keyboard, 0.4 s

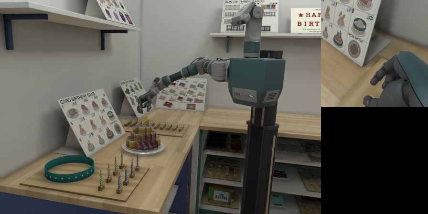R -91 376 1717, 9 79 -61, -99 4 -10, 11, tips 15 28 125, 16 65 126, 6 44 74, -10 40 66, -21 39 59. Base. Camera 504, 0 20 98, 100 -2 0

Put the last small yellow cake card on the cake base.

> d10 f3 w52 e16 j1 x1
